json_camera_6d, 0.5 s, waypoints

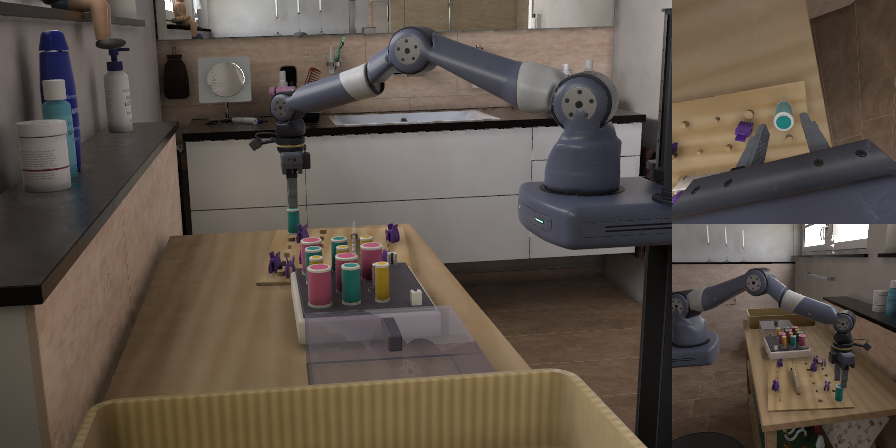R -103 -55 1929, 3 97 23, -10 -23 97, 46. Base. Camera 1256, -3 -97 -23
{"arm": {"position": [-0.103, -0.055, 1.929], "rotation": [-0.995, 0.049, -0.091, -0.100, -0.228, 0.969], "gripper": 0.046}, "base": [0.000, 0.000, 0.000]}

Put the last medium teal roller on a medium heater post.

{"arm": {"position": [-0.102, -0.032, 1.933], "rotation": [-0.995, 0.049, -0.091, -0.100, -0.229, 0.968], "gripper": 0.046}, "base": [0.000, 0.000, 0.000]}
